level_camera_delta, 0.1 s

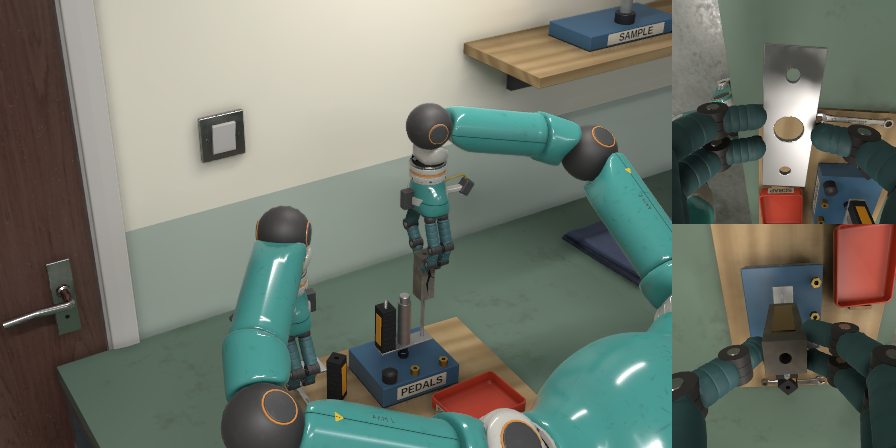R 136 848 1403, 0 100 -1, 45 -1 -89, 22, tips 0 -19 145, 12 20 146, -12 20 146. L -80 879 1131, -1 100 -1, -44 0 90, 27, tips 0 26 130, 12 -19 132, -12 -19 131. Base. Camera 1962, -1 49 87, 100 1 0

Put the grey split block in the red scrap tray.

R500476500500500500485t500520491i500483494m500484494 L500500500500500500485t500491496i500507497m500506497 B500500500
